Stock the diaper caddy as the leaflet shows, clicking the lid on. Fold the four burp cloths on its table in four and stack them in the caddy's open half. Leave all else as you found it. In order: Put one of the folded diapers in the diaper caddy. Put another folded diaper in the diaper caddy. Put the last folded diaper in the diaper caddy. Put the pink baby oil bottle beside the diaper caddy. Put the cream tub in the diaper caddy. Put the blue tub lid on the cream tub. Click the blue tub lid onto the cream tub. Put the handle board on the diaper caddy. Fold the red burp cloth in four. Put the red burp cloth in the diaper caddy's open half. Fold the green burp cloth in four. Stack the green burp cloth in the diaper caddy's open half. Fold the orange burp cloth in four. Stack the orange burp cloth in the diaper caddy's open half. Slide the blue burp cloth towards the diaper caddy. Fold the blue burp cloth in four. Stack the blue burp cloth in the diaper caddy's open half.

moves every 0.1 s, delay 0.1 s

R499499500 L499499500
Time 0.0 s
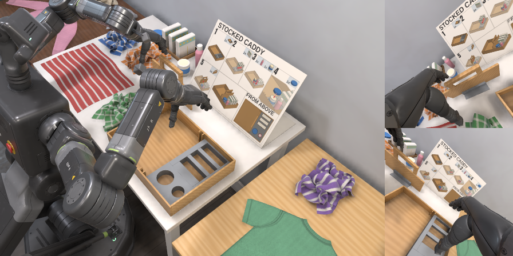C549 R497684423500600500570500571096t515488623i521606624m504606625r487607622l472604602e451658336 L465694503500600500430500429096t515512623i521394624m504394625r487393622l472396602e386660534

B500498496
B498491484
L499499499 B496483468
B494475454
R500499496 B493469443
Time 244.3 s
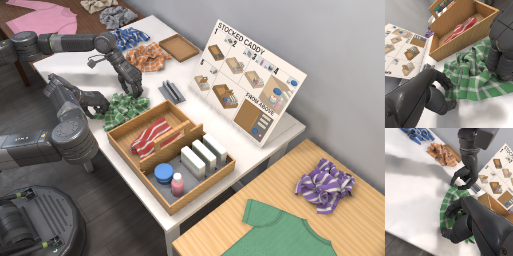C549 R410736472500600500577500564030t515525624i524569625m506569625r491541566l479539559e425672386 L439737501500600500416500554029t515475624i523431626m506431625r490460566l479461559e343693518

Rt500505500i500495500m500495500 Lt500495500i500506500m500505500
Rt500504500i500495500m500495500 Lt500496500i500506500m500505500
Rt500503500i500495500m500495500 Lt500496500i500506500m500505500
Rt500503500i500494500m500495500 Lt500496500i500506500m500505500
Rt500504500i500494500m500495500 Lt500496500i500506500m500505500
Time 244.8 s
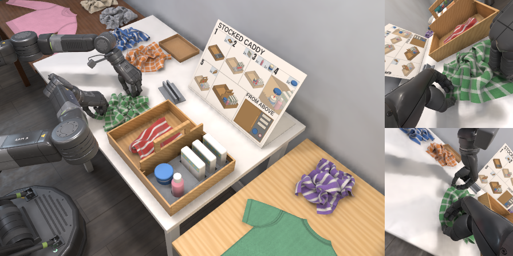C549 R410736472500600500577500564016t515531624i524562626m506561625r491541566l479539559e425672386 L439737501500600500416500554015t515468624i524439626m506438625r490460566l479461559e343693518

Rt500504500i500494500m500495500 Lt500496500i500506500m500505500
Rt500504500i500494500m500495500 Lt500495500i500507500m500505500
Rt500504500i500494500m500495500 Lt500495500i500507499m500505500
Rt500505500i500493499m500495500 Lt500495500i500508498m500505500
Rt500505500i500493499m500494500 Lt500495500m500505500
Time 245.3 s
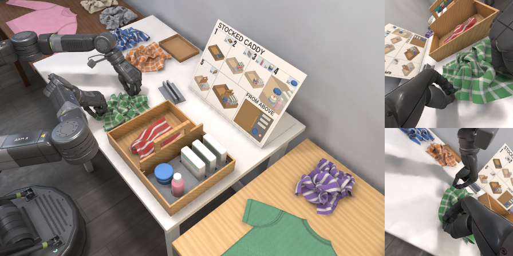C549 R410736472500600500577500564002t515536624i524553626m506553626r491541566l479539559e425672386 L439737501500600500416500554000t515462625i524449626m506447625r490460566l479461559e343693518

Rt500505500m500494500 Lt500494500m500505500
Rt500505500i499497499 Lt501493499m500505500
Rt500506500 Lt501492499
Rt500507499 Lt502484494i497507498m499507496r500500499l500500499
Rt500507499m500499499 Lt504470486i495514494m498512492r500500497l500500497
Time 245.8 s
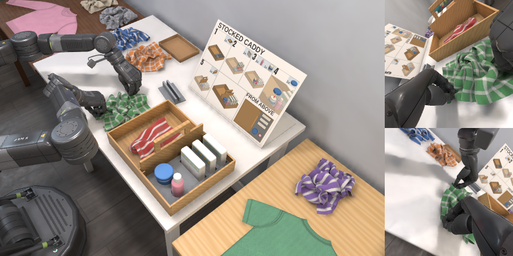C549 R410736472500600500577500564000t515540626i524547625m506547626r491541565l479539559e425672386 L439736501500600500416500554000t514459626i525450626m507452626r490460566l479461559e343693518

Rt502517493i498493497m499492495r499500499l500500499 Lt506460477i493520491m497518488l501500497
Rt504530485i495486493m498486491r499500497l500500497 Li492518491r500500497
Rt506539477i493482491m497482488l501500497 Lt504467481i492514493r500500497l501499498
Rt505538478r500500497 Li494515492l501500498
Rr500500497l501501498 Lr500500497l500500498
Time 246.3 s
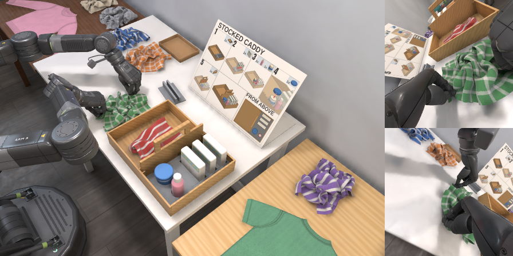C549 R410736472500600500577500564000t515544624i524547625m506546625r490540563l478539557e425672386 L439737501500600500416500554000t515452623i524454624m506453625r490460562l479461556e343693518

Rt505534480l501501498 Lr500500497l500500498
Rr500500497l500500498 Li494516492l500500498
Rr500501497l500500498 Lr500499498l500499498
Rl500500498 Lr500499498
Rr500501498l500501498 Ll500499499
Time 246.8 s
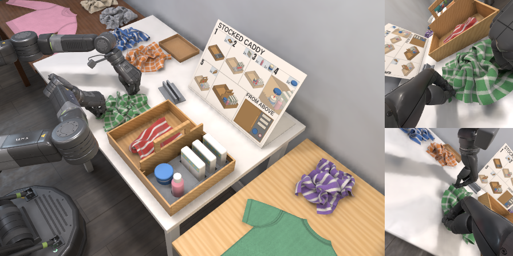C549 R410737472500600500577500564000t515545624i524546624m506546625r490541559l479540554e425672386 L439737501500600500416500554000t515451623i524453625m506453625r490460558l479460552e343693518

Rr500501498l500501498 Lr499499499l500499499
hold
R499498500r500501499l500501499 L499498500r500499499l500499499
R499496500r500501499 L498496500r500498499
R499493500e499493498 L498493500
R499490500 L498490501
R498488500 L498487501
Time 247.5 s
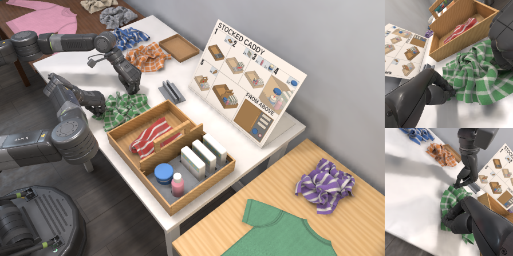C549 R410735472500600500577500564000t515545624i524546624m506546625r490543556l478542551e425671386 L439736501500600500416500554000t515451623i524453625m506453625r490457556l478458551e343693518

R498486500 L497485501e500489499
R499487500 L497487501e500488499
R499489501t500498501i500503501m500505501r500500501 L498489501e501490498
R499492501i500504501r500499504l501498503 L498492501e501495498
R499494501r500498506l501498505 L498494500e501497499
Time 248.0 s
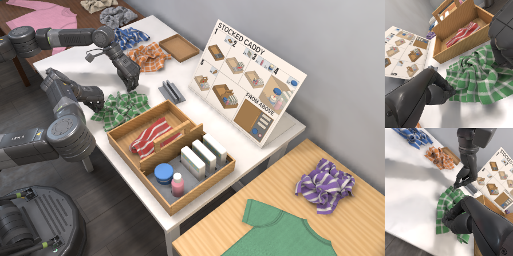C549 R410730472500600500577500564000t515544624i524547625m506546625r490543556l478542551e424667385 L439730501500600500416500554000t515451623i524453625m506453625r490457556l478458551e343688519

R499496500t501508497i498497499m500498499 L498496500t500506502i500497501m500497501r500501502l501501502
Rt501510496i498496498m500497498r500501498l500501498 Lt499506501i500496501m500496501r500502505l501502504
Rt500504498i499497499m500499499r500500497l501501498 Li501496501r500502507l501502506
Rt500500499i500499499m500501500r500501498l500501498 Lt499502499i501500500m499499500r500501506l500501505
Rt500501499m499500500r500500501l500499501 Lt500498498i500502499m499501499r500499500l500499500
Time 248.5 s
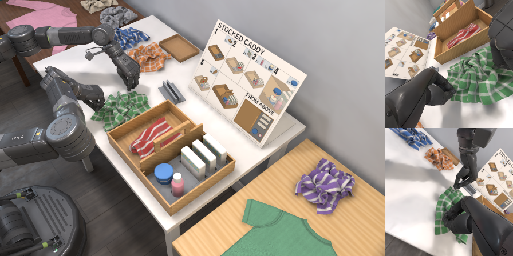C549 R410728472500600500577500564000t516544624i524551626m506550625r490542559l479541553e424667385 L439729501500600500416500554000t515453623i524450626m506450625r490459561l479460555e343687519

Rt500502499r500500502l500499502 Lt500502499i500501500m499499500r500499498l500499498
Rt500503499 Lt500501499
Rt500500499i499500500m500502500 Lt500503500i500498501m499497501l501501500
Rt500491500i501508501m501511501r500500502l500500502 Lt500510501i501491501m499491502r500500502l501501502
Rt500480501i501516502m500518502r499500503 Lt500519502i501484501m500484502l501502503
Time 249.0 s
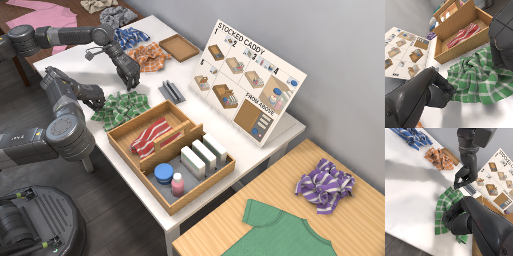C549 R410728472500600500577500564000t515544623i524551625m505550625r490541561l478540555e424667385 L439729501500600500416500554000t515454621i525450626m504451625r490459561l479460555e343687519

Rt500478501i500520500m500521501r499501503 Lt500520501i502482501m500483501
Ri500516500m500514500r500500502l500500502 Lt500513501i501487500m501489500r500500502l500500502
Ri499508499r500500502 Li499495499l500500502
Rt500498500m501502499 Lt500501501m501499500r500500502
Ri499500499r500499501l501500501 Li498501499r500501501l500500501
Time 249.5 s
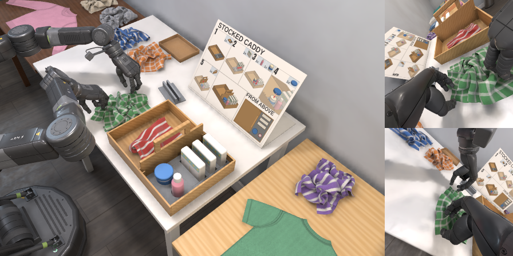C549 R410729472500600500577500564037t515521624i525573626m505573626r490541564l478540558e424667385 L439729501500600500416500554028t515475623i526432627m505432626r490459564l479461558e343687519

Rr500499501 Lt500499500m501501499r500501501
Lt500499500r500501501
Rl500499501 Lt500499500i499501499m501501499
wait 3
L498499500
R498500500500502499500 L497500500
R498501499501504499500 L496502501499500499500
R498502499501505499500 L496503502
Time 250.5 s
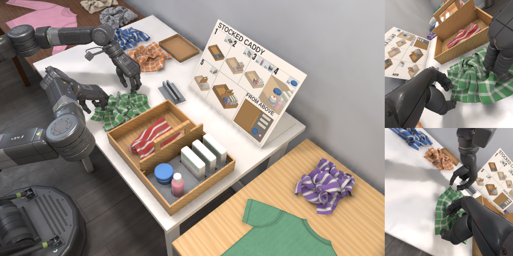C549 R410729472500600500578500563038t515520624i524573625m506573625r490540566l478539560e424667385 L438729501500600500416500554025t515474624i524434625m506433625r490460566l479461559e342687519

R499503498501506499500 L495504503499500498500
R499504498501508498500 L495505502499500498500
R499505498501508498500 L495506502
R499505499501507499500 L497505501499500499500
R500506499500505499500 L499505499499500499500
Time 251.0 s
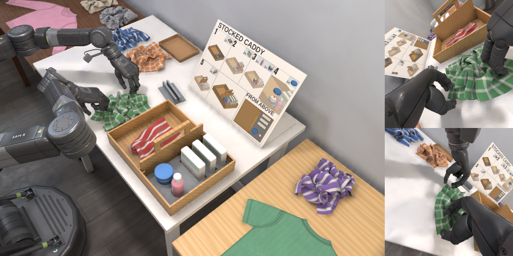C549 R410731471503600502584497554038t515520624i524573625m506573625r490540566l478539560e424668388 L437732502502600499416503554025t515474624i524434625m506433625r490460566l479461559e340690523

R500506499500503499500 L501505497
R500505500 L502504497
R500504500 L503503497
R500503501 L503502498500500499500
R500502500 L501501498
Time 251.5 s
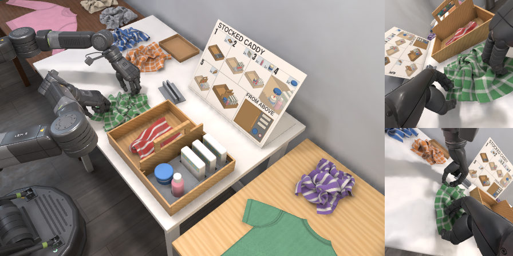C549 R411734471504600502587496549038t515520624i524573625m506573625r490540566l478539560e425669390 L438734501503600498416504554025t515474624i524434625m506433625r490460566l479461559e341692522

L500500499
R499500500
hold
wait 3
R499500500 L498499500
R499501500 L498501500
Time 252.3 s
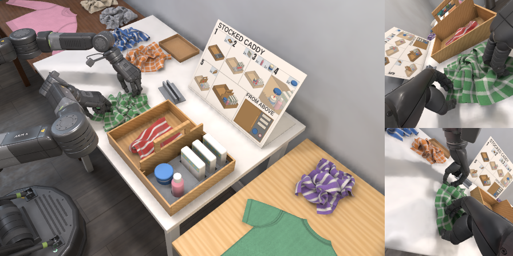C549 R411735471504600502587496549038t515520624i524573625m506573625r490540566l478539560e425670390 L439735501504600498416504554025t515474624i524434625m506433625r490460566l479461559e341692521

R498502500 L499502500
R498502500 L499502500
R499502500 L499502500
R499501500
R499502500 L498501500
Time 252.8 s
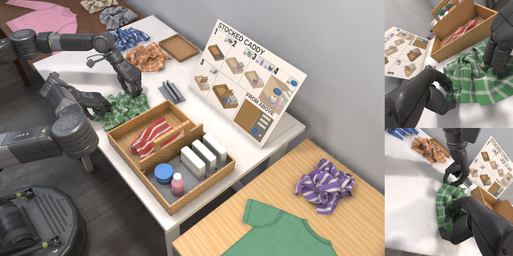C549 R411736471504600502587496549038t515520624i524573625m506573625r490540566l478539560e425671390 L439736501504600498416504554025t515474624i524434625m506433625r490460566l479461559e341693521

Lt500498500i500501500m500501500
Lt501494499i500503500m500503499r500500498l500499498
Lt501491498i500504499m500505498r500500497l501500497
R499502500500501500500t500501500 Lm500504499l501500497
Lt500498500r500500497l501500497
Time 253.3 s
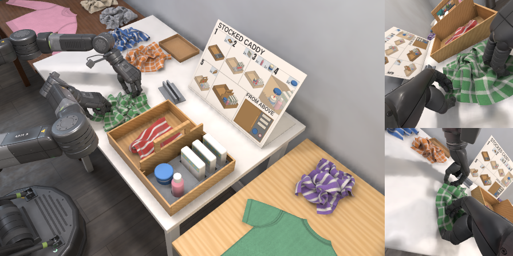C549 R411736471503600502587496549038t515520624i524573625m506573625r490540566l478539560e425671390 L439737501504600497416505554016t516467623i524436625m506437624r490460564l479461557e341693521

Lt499502501i500501500m500500501r500500497
Lt499504502i500500501m500499501
Rt501501501 Lr499499499l500499499
Ll500499500
Li500501500m500501500r500499501l500500501
Lr500500502l500501502
L498500501499500499500r500500503l500501502
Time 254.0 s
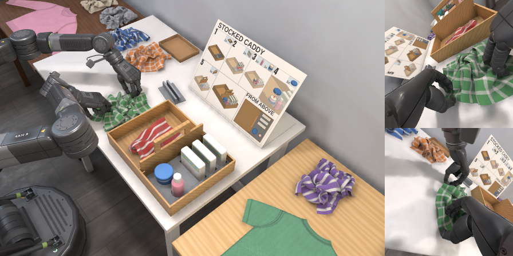C549 R411736471503600502587496549037t514521625i524573625m506573625r490540566l478539560e425671390 L439736501504600497416505554017t515469624i524437625m506437625r490459561l479460555e341693521

R499502500 L498500501498500497500l500500502
L498500501498500496500
L498500501498500496500r500500501
L498500501498500496500
Rt502500499 L498500500498500497500l501500501
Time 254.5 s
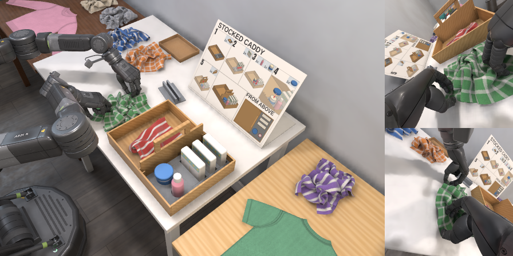C549 R411736471503600502587496549037t514521625i524573625m506573625r490540566l478539560e425671390 L439736501509599494416510554016t515469624i524438625m506438625r490459564l478460558e339695523

L499500500r500500501
hold
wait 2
Rt501505500i500498500m500498500r500500499l501501499 Lt500501500i500499500m500499500
Rt501509499i499496499m500496499r500500497l501500497 Lt500505500i500495501m500495501l500500501
Rm500496499 Lt500509500i500490500m500490500r500500501
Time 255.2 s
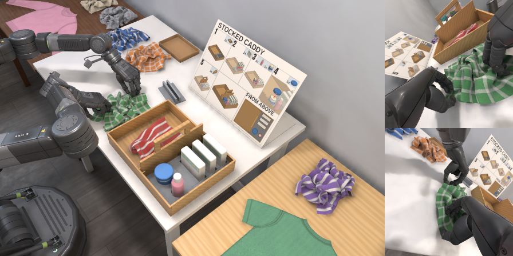C549 R411736471503600502587496549035t515522624i524572625m506572625r490540565l479539559e425671390 L439736501511599493416513553017t515470624i524437625m506437625r490459565l479460558e338696525

Ri500497500r500500497l501500497 Lt500510500i500490500m500490500
Rt500501500m500499500r500500497l501500497 Lt499511501m500493500
Rt500498501i500500501 Lt499510501
Rr500501498l500501499 Lt499509501
Rr500501500 Lt500509500
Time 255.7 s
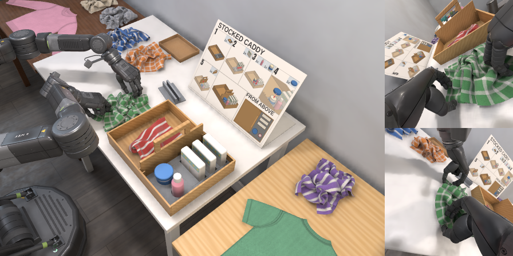C549 R411737471503600502587496549026t515528623i523569625m506569624r490540561l479539555e425671390 L439736501511599493416513553036t515477624i524427625m506426625r490459566l479460559e338696525

Rt500497501i500499500r500501501l500501501
Rr500500502l500500502 Lt500508500
Rm500500501r500500502 Lt500506501
Rr500500502l500499502
hold
Rm500499500r500500501
Rr500500501l500500501 Lt500504501
L498502500501500501500t500503501
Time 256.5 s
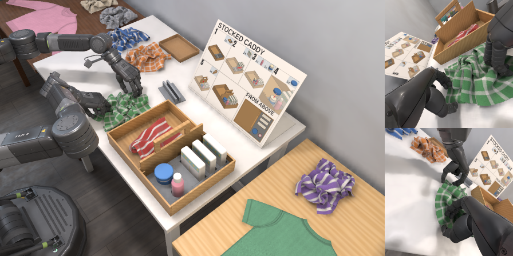C549 R411736471503600502587496549026t515528623i523568625m506569625r490541563l479539557e425671390 L439736501511599493416513553041t515482624i524427625m506426625r490459566l479460559e338695525

L498502500502500503500
L499502500502500504500
L499502500502500504500
L499502500503500504500t500503500
Rr500500501 L498502501503500503500
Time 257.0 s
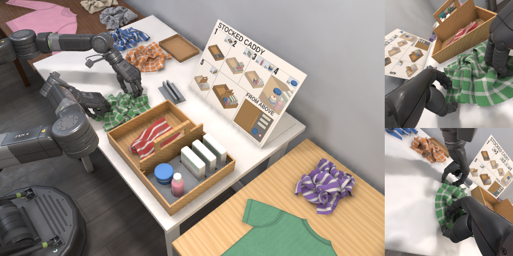C549 R411736471503600502587496549025t515528623i523568625m506568625r490541564l478539558e425671390 L439736501507600495416508553040t515481625i524427625m506426625r490459566l479460559e340694522

L498501500502500502500
Lt500502500
Lt500500501
Lt500497500
hold
Rt500506499i500496499m500496499r500500499 Lt500493499i500504500m500505500
Rt502518495i499490497m500490496r500500497l501500498 Lt500493499
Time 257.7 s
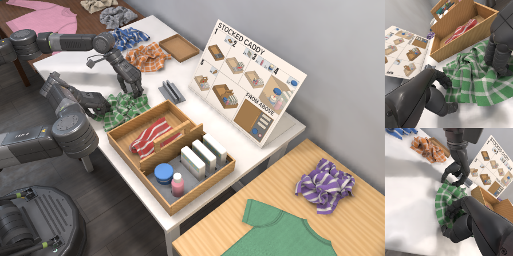C549 R411736471503600502587496549025t515528623i523568625m506568625r490541565l478539558e425671390 L439736501503600499416503554041t515482625i524426625m506426625r490459566l479460559e342693520

Rt503530488i498484495m499484494 Lm500505500
Rt504529487i498484495m499485494r500500497l501501497 Lt500496500i500504500m500505500
Rt502519491i499488496m499489496r500500497 L498501501t500497500i500504500m500505500
Ri499487496l500500498 Lt500497500i500504500m500505500
Rt502518491i499486495m500490496r500500497l500500498 Lt500496500i500504500m500505500
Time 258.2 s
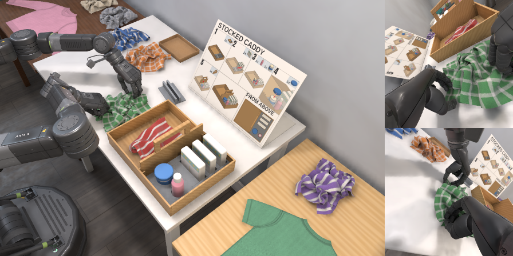C549 R411737471503600502587496549000t517546619i522559623m505556621r490541561l479540555e425671390 L439736501503600498416503554027t515474624i524430625m506434625r490459566l479460559e342693520

Rt502519490i498485495m500490496l500500498 Li500505500m500505500
Rt501520490i497484494m500490496r500501497l500501498 Lt500496500i500505500m500505500
Rt501521489i497483494m500490496l500501498 Lt500496500i500505500m500505500
Rt502515492i497484494 Li500505500m500505500
Rt503515492m500496499r499501499l500501499 Lt500496500i500506500m500505500
